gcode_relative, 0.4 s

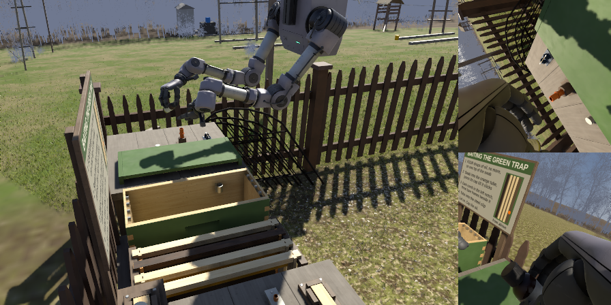R 655 -92 239, 21 41 -89, 87 34 36, 26, tips 15 24 124, 22 65 126, 5 66 125, -12 43 56, -28 40 51. L 615 37 223, 71 -58 -41, 70 65 30, 34, tips 15 -22 124, 23 -72 126, 5 -71 125, -11 -40 67, -27 -37 60. Base. Camera 854 1430 783, -27 -84 -47, -95 31 -1

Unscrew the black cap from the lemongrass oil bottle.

T1 G91 G1 X44.8 Y51.4 Z4.4 A-8.4 B-2.1 C13.5 S11.7
T2 G91 G1 X41.3 Y-11.0 Z41.2 A2.4 B-4.5 C-0.4 S34.0
